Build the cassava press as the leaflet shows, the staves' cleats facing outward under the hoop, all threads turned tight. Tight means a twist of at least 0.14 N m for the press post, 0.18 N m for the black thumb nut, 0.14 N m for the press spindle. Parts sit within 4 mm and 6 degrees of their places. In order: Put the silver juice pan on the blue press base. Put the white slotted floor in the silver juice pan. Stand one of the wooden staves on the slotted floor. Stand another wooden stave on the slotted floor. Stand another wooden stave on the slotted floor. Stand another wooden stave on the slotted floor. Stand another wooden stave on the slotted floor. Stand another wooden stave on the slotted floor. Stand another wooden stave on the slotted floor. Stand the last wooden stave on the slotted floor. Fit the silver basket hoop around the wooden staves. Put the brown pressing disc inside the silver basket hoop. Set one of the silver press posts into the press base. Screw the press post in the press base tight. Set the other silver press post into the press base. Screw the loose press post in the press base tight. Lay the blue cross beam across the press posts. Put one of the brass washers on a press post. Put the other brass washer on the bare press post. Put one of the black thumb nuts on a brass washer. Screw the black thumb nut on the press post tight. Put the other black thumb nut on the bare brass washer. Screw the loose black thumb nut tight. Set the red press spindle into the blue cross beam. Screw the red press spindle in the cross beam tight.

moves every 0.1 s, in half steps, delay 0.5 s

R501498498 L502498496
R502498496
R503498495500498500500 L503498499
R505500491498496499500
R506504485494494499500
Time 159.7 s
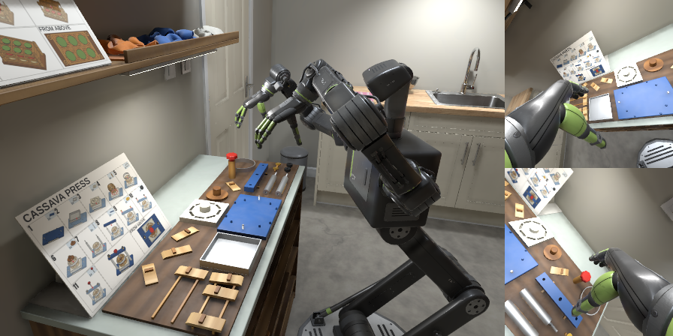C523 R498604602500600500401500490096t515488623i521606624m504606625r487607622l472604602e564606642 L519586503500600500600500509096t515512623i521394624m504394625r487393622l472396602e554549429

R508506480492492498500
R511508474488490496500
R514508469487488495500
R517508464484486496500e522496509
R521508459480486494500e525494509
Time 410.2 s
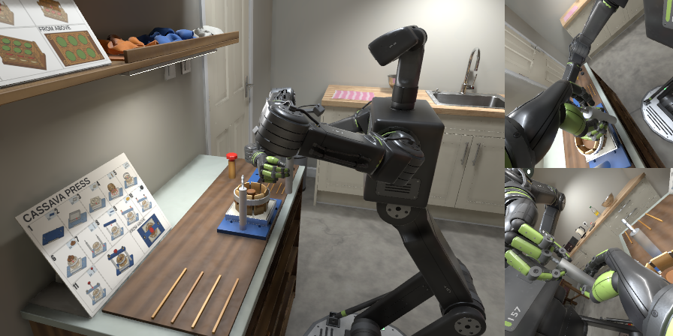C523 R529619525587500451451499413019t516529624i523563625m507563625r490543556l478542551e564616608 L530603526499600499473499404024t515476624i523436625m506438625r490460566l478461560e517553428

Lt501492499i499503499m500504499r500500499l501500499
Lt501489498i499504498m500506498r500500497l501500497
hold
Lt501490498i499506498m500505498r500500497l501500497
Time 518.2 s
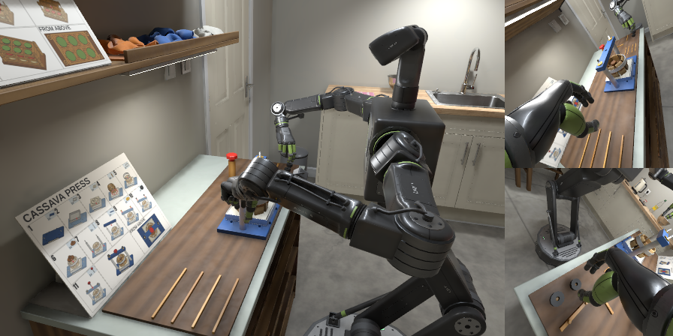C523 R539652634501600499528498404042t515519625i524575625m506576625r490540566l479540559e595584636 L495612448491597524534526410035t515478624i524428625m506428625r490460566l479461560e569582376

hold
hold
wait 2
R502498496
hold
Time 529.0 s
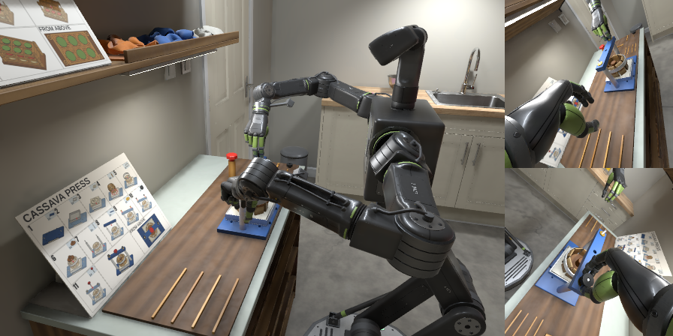C523 R507617559501600500469501405021t514528624i524563625m506565625r490543556l478542551e571567625 L495612448491597524534526410035t515478624i524428625m506428625r490460566l479461560e569582376

R504500500500574500500
R504500500501576498500
R504500500501584498500e462464457
R506500501501598498500
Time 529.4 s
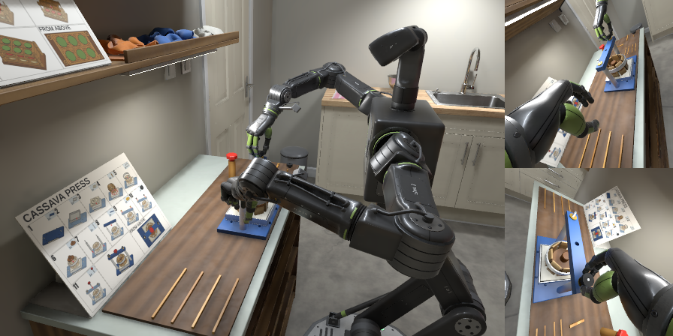C523 R506617559501600500421501439021t514528624i524563625m506565625r490543556l478542551e579558627 L495612448491597524534526410035t515478624i524428625m506428625r490460566l479461560e569583376

R506500501501604498500
R504500500501606498500e432468419
R504500500501606498500
R506500501503606499500
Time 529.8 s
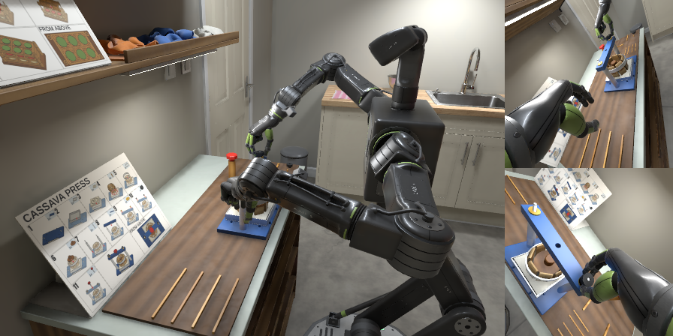C523 R506617559501600500400501498021t514528624i524564625m506565625r490543556l478542551e575547620 L495612448491597524534526410035t515478624i524428625m506428625r490460566l479461560e569583376

R506500501501606498500e445498419
R506500501501602498500t502512497i498492498m500493497
R506500501501570498500t501505499i499497499m500497499
Rt499500500i500501500m500501500
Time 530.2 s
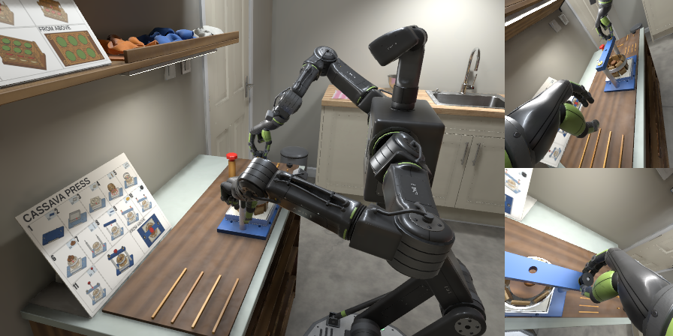C523 R506617559501600499421501561021t515529624i524564625m506565625r490543556l478542551e565542609 L495612448491597524534526410035t515478624i524428625m506428625r490460566l479461560e569583376

Rt499497500i500503500m500503500
Rt499496500i500505500m500505500
Rt499494500i500507500m500507501r500498503l500499501
Rt499496500m500504501r500497504l501498505
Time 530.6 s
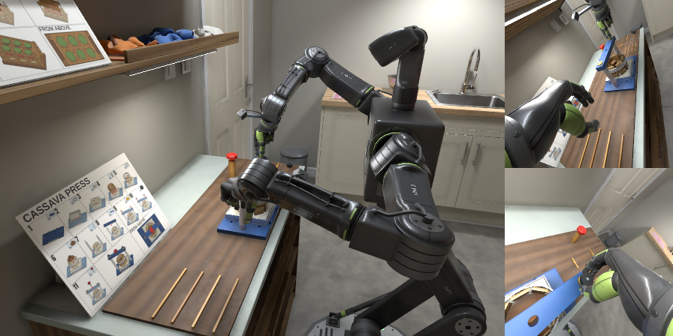C523 R506617559501600500486500599022t517528624i524565625m506565625r490543556l478542551e553541591 L494612448491597524534526410035t515478624i524428625m506428625r490460566l479461560e569583376

Ri500502500m500502500r500498506l500499504
Rt499500500i499500500l500499503
R502498501500490500500r500500502l500500502
R499496502500466500500r500500502
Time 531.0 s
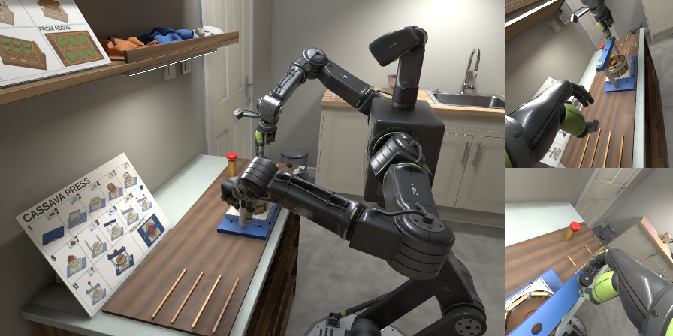C523 R507618559501600500488500599029t516524625i524569625m506569625r490543556l478542551e552541591 L495612448491597524534526410035t515478624i524428625m506428625r490460566l479461560e569583376

R498496504499436502500r500500502l501500502e526490536
R500496504499408502500r500500502
R502498501499392502500r500500502l500500502e553500575
R503498499499388502500r500500502l500500502
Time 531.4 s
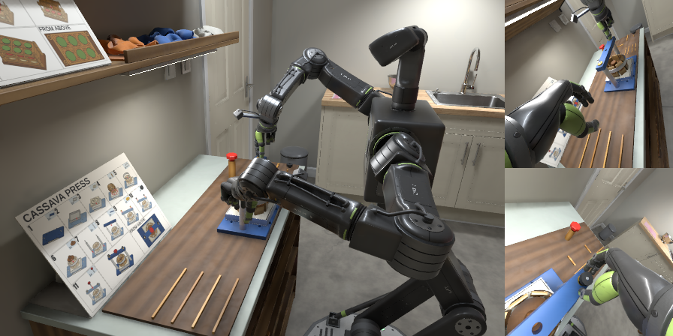C523 R507618559501600500487500599036t515521625i524572625m506572625r490541562l478540556e552541591 L495612448491597524534526410035t515478624i524428625m506428625r490460566l479461560e568583376

R503498499499388502500e566524585
R503498499499392502500
R503496499499398502500e561530564
R502496501499410502500e547520543
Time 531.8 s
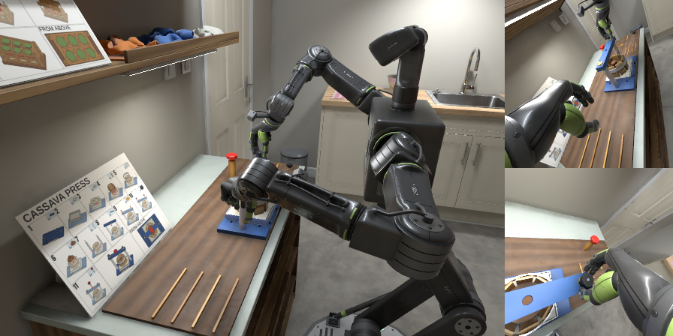C523 R506617559501600500438501579035t515522625i523572625m506572625r490540564l479540558e558540599 L495612448491597524534526410035t515478624i524428625m506428625r490460566l479461560e569582376

R501496503499422502500
R502498501499428502500
R502498501499430502500
R502498501499430502500e498558521
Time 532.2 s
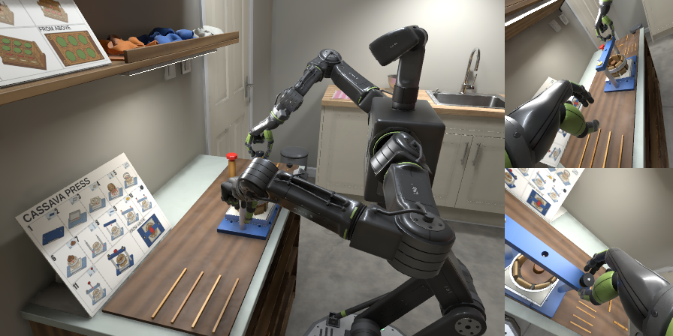C523 R506617558502600500400502509035t515522625i523572625m506572625r490540566l478539559e571545616 L495612448491597524534526410035t515478624i524428625m506428625r490460566l479461560e569582376

R501498503499428502500
R503500504500422500500
R504498502500416500500
R504498497500410500500e454538480
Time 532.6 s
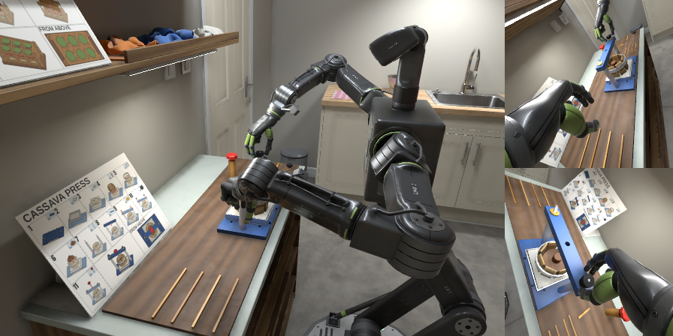C523 R506617558501600500412501453035t515522625i523572625m506572625r490540566l478539559e578550624 L495612448491597524534526410035t515478624i524428625m506428625r490460566l479461560e569582376

R504500497501400503500
R503500499501390503500e426522447
R504500500500386500500
R504498500502384501500e419506421
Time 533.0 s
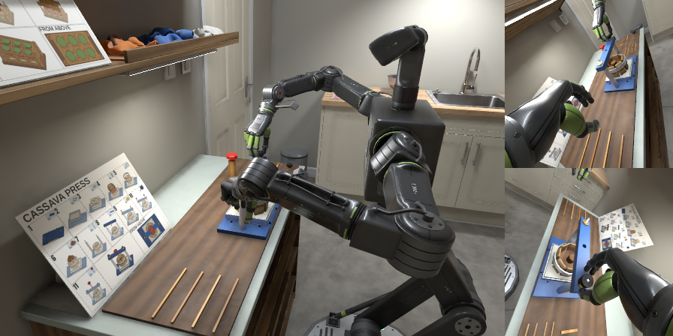C523 R506617558501600500450501413035t515522625i523572625m506572625r490540566l478539559e576561626 L495612448491597524534526410035t515478624i524428625m506428625r490460566l479461560e569582376

R504498500502384501500
R504498502504384502500t500501500i500495500m500495500e433494413
R504500502504384502500e445480415
R504498502504396500500i500495500e463458424
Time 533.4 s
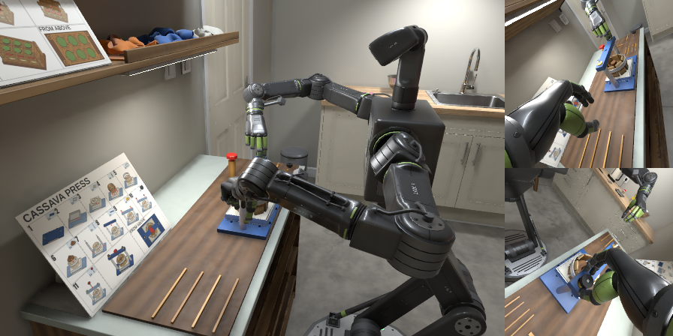C523 R506617558501600500523500403035t515522625i523572625m506572625r490540566l478539559e564568620 L495612448491597524534526410035t515478624i524428625m506428625r490460566l479461560e569582376

R503496504504438500500i500494500m500495500
Ri500495500
Ri500494500m500495500
Ri500499500m500495500
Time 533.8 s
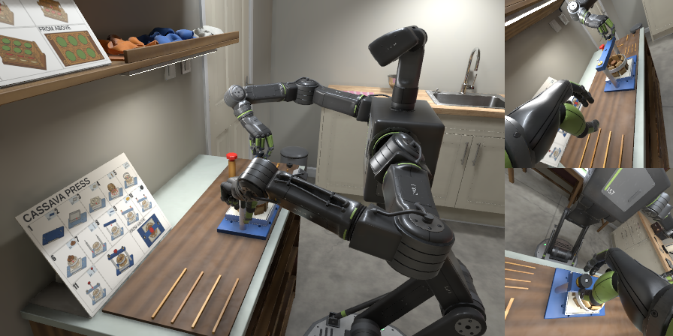C523 R507617558500600499589499454033t515521625i523570626m506570625r490540566l478539559e549570603 L495612448491597524534526410035t515478624i524428625m506428625r490460566l479461560e569583376

Rm500495500
Rm500495500
Rt500503500i500498500m501500500
Rt500508499i500495499m500498499r500500499l501500499
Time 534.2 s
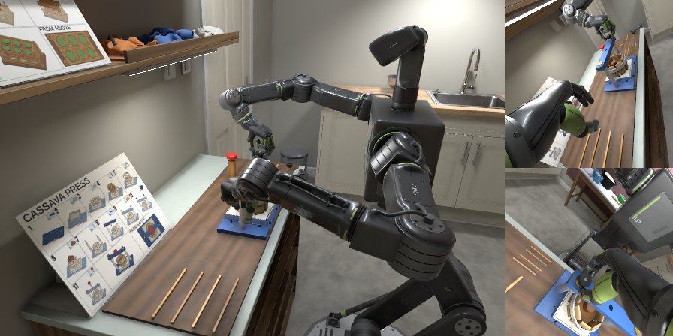C523 R507617558501600500599499490027t515522625i524564626m506564625r490540566l478539559e544564594 L495612448491597524534526410035t515478624i524428625m506428625r490460566l479461560e569583376

R502498501500502500500t501513497i499492498m500496497r500500497l501500497
R503500504499524502500i499493498e507498513
R504500505499550502500i499491498m500494498r500500497
R504500505499580502500t502511498r500500497l500500498e529498549
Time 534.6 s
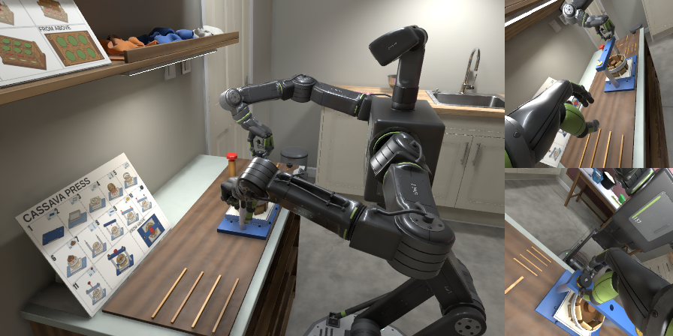C523 R507617558501600500599499490024t515522625i524564626m506560626r490540566l478539559e544564594 L495612448491597524534526410035t515478624i524428625m506428625r490460566l479461560e569582376

R504500505498602499500t503513497i499491497m500493498l500500498
R502500505498612499500t504516496i498492497r500500497l501501498e558500578
R502500505498616499500t505517496r500500497l501501498e569492579
R503498506498618499500t506516496m499493497l500501498
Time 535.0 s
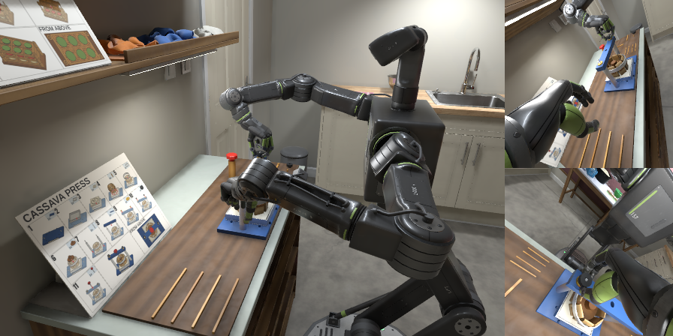C523 R507617558500600500598500478021t514526624i524563626m506560625r490540563l479540557e545564595 L495612448491597524534526410035t515478624i524428625m506428625r490460566l479461560e569582376

R506498505497618501500t507516497r500501497l500500498e582476568
R506498505499612502500l500500498e579466553
R506498505498606499500e567460535
R507498504498596499500i498490497r499501499l500501499e554450517
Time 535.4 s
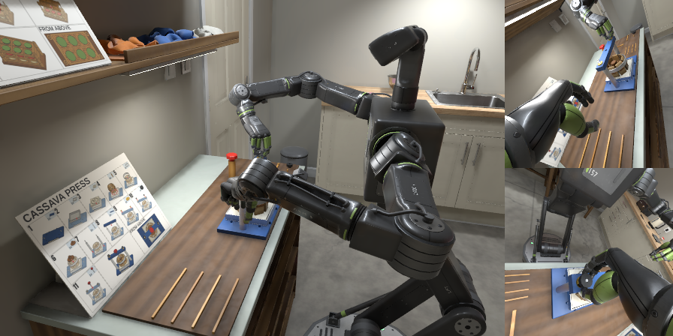C523 R506617558500600501557500418020t512525624i524561626m507559625r490540560l479540554e553564608 L495612448491597524534526410035t515478624i524428625m506428625r490460566l479461560e569582376

R508498502497582501500e539436498
R509498500497572501500e526426480
R507498499500568500500t506514496i498488496r500502499e515412458
R508498497500562500500
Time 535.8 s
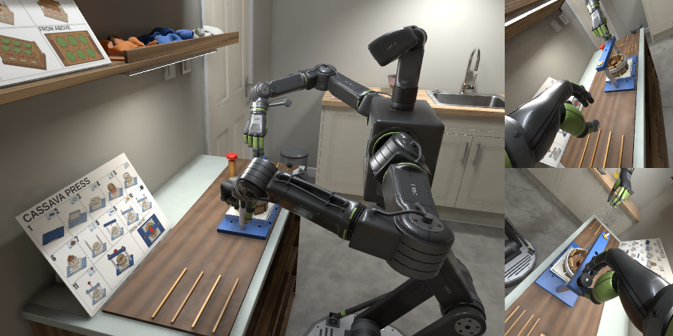C523 R506617558501600501468501405020t513527624i524563626m506560625r490541557l479541552e573557623 L495612448491597524534526410035t515478624i524428625m506428625r490460566l479461560e569583376

R510498498498556499500e501426446
R510498498498554499500e496458464
R508500497501556498500e489492487
R508500497501568498500e477522501
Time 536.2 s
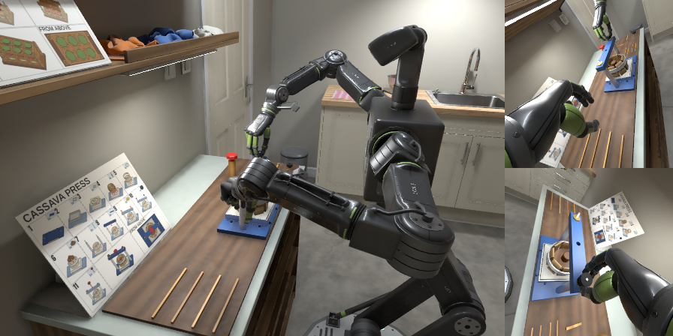C523 R506618559501600500426501433020t514527624i524563626m506560625r490542556l478541551e578546622 L495612448491597524534526410035t515478624i524428625m506428625r490460566l479461560e569582376

R508500497501582498500e460540504
R508500497500594500500e444530482
R505500498498606499500
R506500497500592500500t502508498i499493498m500496498
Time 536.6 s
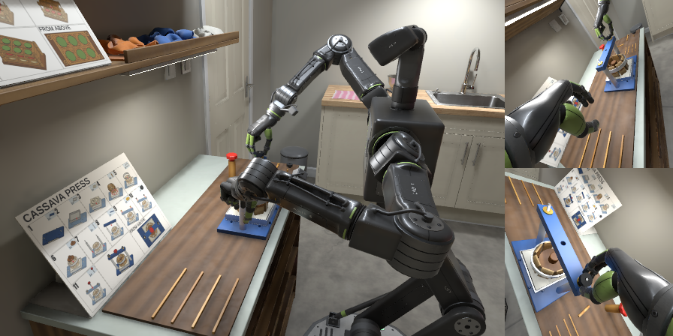C523 R506618559501600500405501469020t514527624i523563626m506560625r490543556l478542551e579531612 L494612448491597524534526410035t515478624i524428625m506428625r490460566l479461560e569582376

R505500496503548499500t500501500i500499500m500501500
Rt499498500i500502500m500503500
R504500497498498499500t500496500i500504500m500504500
R503500499500484500500t501492500i500509499m500511500r500499502l500499502
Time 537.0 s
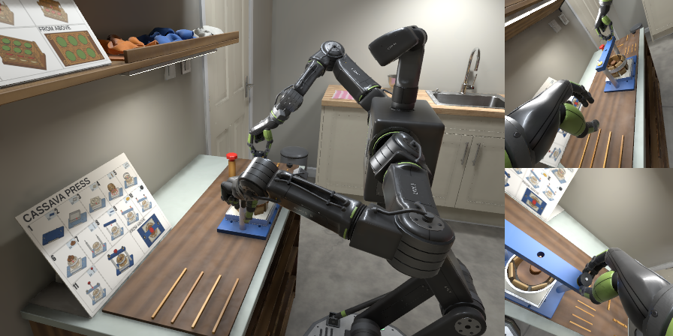C523 R506618560501600500405501531020t515527624i524563626m506559625r490543556l478542551e572537612 L495612448491597524534526410035t515478624i524428625m506428625r490460566l479461560e569583376

R503500499500460500500t501495500i500509499m500512500r500498504
R503498499500436500500t501499500i500505500m500510500r500496505l500498505e536514548
R504498502500414500500t500502500i500501500m500502500r500498506
R504498502499406502500i500498500r500500504e552530564
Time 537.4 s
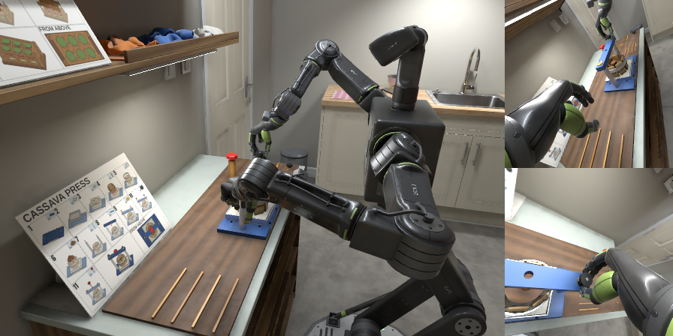C523 R506618560501600500420501559024t514525624i524565626m506562625r490543556l478542551e565535603 L495612448491597524534526410035t515478624i524428625m506428625r490460566l479461560e569583376

R504498502499414502500r500501503l501500502
R502496501499424502500r500500502
R503496499499428502500r500500502l501500502
R500498500499430502500r500500502l500500502e510554532
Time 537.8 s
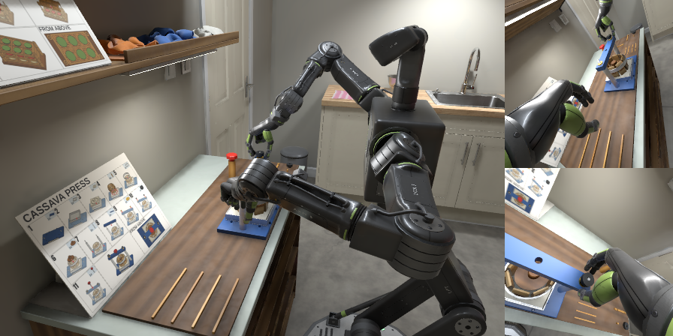C523 R506618559502600500404502528039t515520624i524574626m506574625r490540560l478540555e569537609 L495612448491597524534526410035t515478624i524428625m506428625r490460566l479461560e569582376

R502498501499432502500e501570532
R503500504501432503500
R503498504501428503500
R504498500502420501500
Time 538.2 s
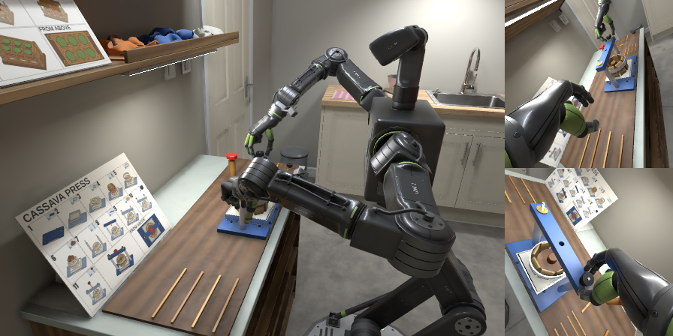C523 R506618559502600500406502467036t515521624i524572625m506572625r490540564l479539557e578544620 L495612448491597524534526410035t515478624i524428625m506428625r490460566l479461560e569582376

R505498498500414500500
R503500499500404500500e444538473
R503500499500392500500
R503500499502384501500e420516438
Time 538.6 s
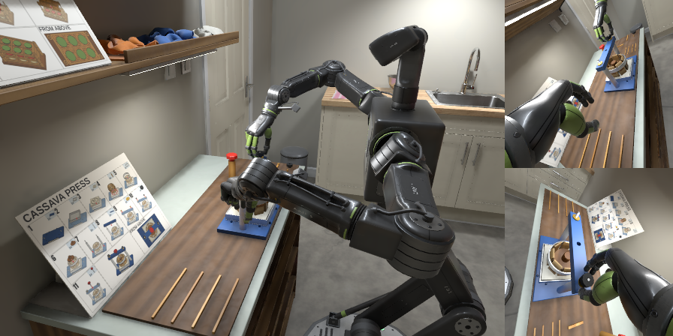C523 R506618559501600500433501425036t515521624i524572625m506572625r490540566l478539559e578556626 L495612448491597524534526410035t515478624i524428625m506428625r490460566l479461560e568582376

R504500500502384501500
R504498500502382501500e423506419
R504498500502382501500t500504500i500497500m500496500
R504500502504384502500t500505500i500495500m500495500e441488415
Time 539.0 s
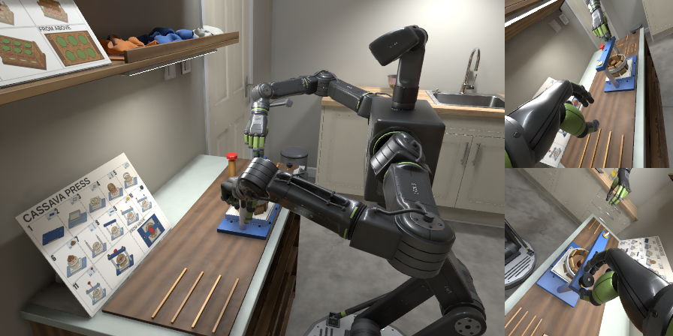C523 R507618559501600500494500400036t515521624i524572625m506572625r490541566l478539559e570566624 L495612448491597524534526410035t515478624i524428625m506428625r490460566l479461560e569582376

R504500502504386502500t500505500i500495500m500495500e457462419
R503496504504424500500t500499500i500495500m500495500e476458442
Ri500495500m500495500
Ri500495500m500495500
